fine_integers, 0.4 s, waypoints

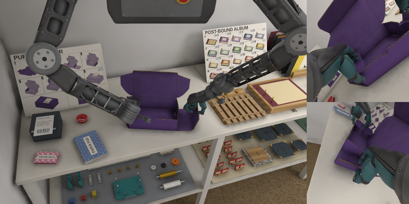R 23 -191 45, 0 0 -100, 27 96 0, 6, tips 16 29 104, 19 58 102, 6 43 70, -10 41 63. L 7 95 71, 31 9 -95, -93 22 -28, 62, tips 14 -7 125, 20 -82 125, 3 -86 125, -13 -79 122. Base. Camera -860 83 908, 75 -6 -66, -6 -100 3
2295,-19131,4492,-4343,-31111,-47,645,1624,2921,10434,1917,5796,10236,619,4337,6963,-999,4078,6263,724,9541,7143,-17902,22020,-1807,6248,1399,-678,12459,2019,-8235,12542,332,-8617,12459,-1275,-7862,12191,0,0,0

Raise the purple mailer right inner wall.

2247,-19225,4484,-4384,-31113,-45,56,1840,3854,10315,1931,5498,10502,625,4331,6857,-1011,4171,6189,632,9639,6732,-18018,22100,-1670,4647,1553,-1174,12475,2048,-7900,12539,374,-8068,12460,-1264,-7790,12188,-3,18,1
